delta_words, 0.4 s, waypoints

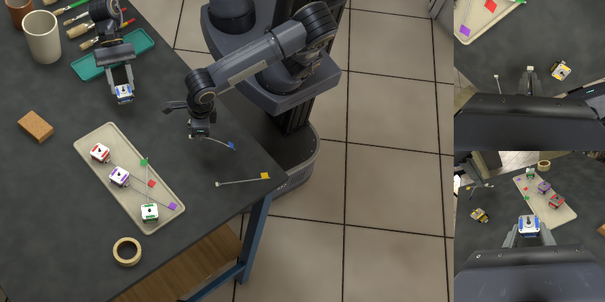R -181 1522 1111, 26 56 -79, -95 0 -31, 42. L 34 1529 970, -1 100 0, -8 0 100, 5. Camera 2484, 6 85 52, 100 -7 0

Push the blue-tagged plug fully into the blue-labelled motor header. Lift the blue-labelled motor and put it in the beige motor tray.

R right 55 up 23 near 56 cw 18 close 10 L left 46 up 24 away 44 cw 8 close 5
